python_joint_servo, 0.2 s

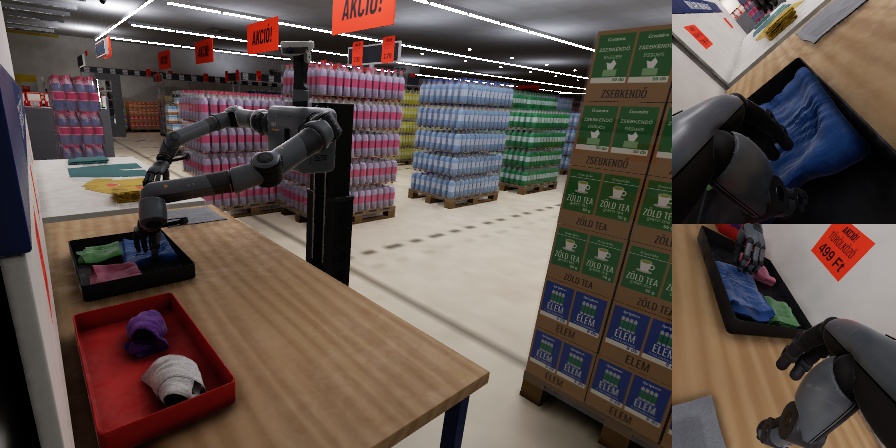R joints -1 95 -16 107 127 -36 -52, 504 -391 151, 12 12 -99, 70 70 17, 55, tips 17 11 124, 27 82 125, 6 82 125, -16 83 121. L joints 60 26 -53 44 112 -65 -80, 654 59 52, 0 -21 -98, -1 98 -21, 42, tips 17 -17 124, 26 -76 125, 6 -76 125, -15 -76 121. Torso joints 704. Base. Camera 925 1365 537, -59 -75 -29, -79 61 4
right.servo_j([-0.021, 1.657, -0.272, 1.871, 2.222, -0.622, -0.916])
right.gripper.move(0.055)
right.move_thumb(0.017, 0.011, 0.124)
right.move_index(0.027, 0.082, 0.125)
right.move_middle(0.006, 0.082, 0.125)
right.move_ring(-0.016, 0.083, 0.121)
left.servo_j([1.039, 0.452, -0.927, 0.775, 1.960, -1.127, -1.401])
left.gripper.move(0.042)
left.move_thumb(0.017, -0.017, 0.124)
left.move_index(0.026, -0.076, 0.125)
left.move_middle(0.006, -0.076, 0.125)
left.move_ring(-0.015, -0.076, 0.121)
torso.move(0.704)
base.move(0.000, 0.000, 0.000)

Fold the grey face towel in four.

right.servo_j([-0.022, 1.659, -0.270, 1.872, 2.224, -0.621, -0.915])
right.move_ring(-0.016, 0.082, 0.121)
left.servo_j([1.044, 0.514, -0.943, 0.844, 2.028, -1.127, -1.389])
left.gripper.move(0.045)
left.move_thumb(0.017, -0.015, 0.124)
left.move_index(0.026, -0.077, 0.125)
left.move_middle(0.006, -0.077, 0.125)
left.move_ring(-0.015, -0.078, 0.121)
